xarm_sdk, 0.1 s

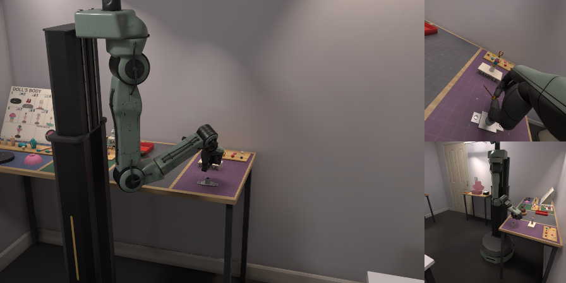R 309 323 857, -14 12 -98, 27 96 8, 0, tips 22 42 129, 25 68 131, 8 54 76, -14 51 67. Base. Camera 555 -1421 1637, -12 93 -35, 99 14 2
arm.set_servo_cartesian([309.4, 323.0, 857.1, 175.4, -9.3, 165.1])
arm.set_gripper_position(0)
arm.move_thumb(22.4, 42.0, 128.7)
arm.move_index(24.7, 67.8, 130.5)
arm.move_middle(8.5, 54.0, 75.5)
arm.move_ring(-14.2, 51.2, 67.3)
base.move(0.0, 0.0, 0.0)

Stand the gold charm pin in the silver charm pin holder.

arm.set_servo_cartesian([319.6, 316.5, 857.8, 175.1, -18.6, 163.2])
arm.move_thumb(23.4, 49.0, 125.6)
arm.move_index(25.7, 61.8, 127.5)
arm.move_middle(8.4, 54.0, 75.4)
arm.move_ring(-14.2, 51.3, 67.2)
